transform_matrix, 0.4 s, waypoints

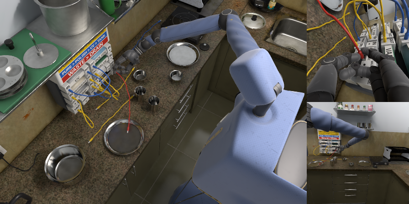R 902 -233 195, 31 85 -42, 43 26 86, 0, tips 0 -5 166, 15 17 179, -15 -25 119. Base. Camera 107 567 1502, 30 -47 -83, -84 -54 0
matrix: -0.845 0.434 0.313 0.902 0.451 0.261 0.854 -0.233 0.289 0.862 -0.416 0.195; gripper: 0.000; thumb: 0.000 -0.005 0.166; index: 0.015 0.017 0.179; middle: -0.015 -0.025 0.119
base: 0.000 0.000 0.000

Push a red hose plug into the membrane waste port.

matrix: -0.844 0.434 0.314 0.907 0.466 0.306 0.830 -0.234 0.264 0.847 -0.461 0.194; thumb: 0.000 0.008 0.156; index: 0.015 -0.002 0.171; middle: -0.015 -0.026 0.118
base: 0.000 0.000 -0.001
